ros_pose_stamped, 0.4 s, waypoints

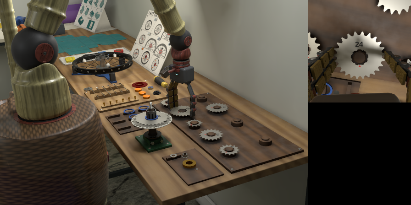R 554 200 836, -1 0 -100, 32 -95 0, 100. Camera -1 -1190 1487, 28 88 -38, 94 -32 -6
pose: {position: {x: 0.5543, y: 0.2003, z: 0.8364}, orientation: {x: 0.987, y: 0.163, z: -0.004, w: 0.001}}
gripper: {position: 0.1000}

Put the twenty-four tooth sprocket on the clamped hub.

pose: {position: {x: 0.4807, y: 0.1363, z: 0.9551}, orientation: {x: 0.995, y: 0.103, z: -0.002, w: -0.001}}
gripper: {position: 0.0941}
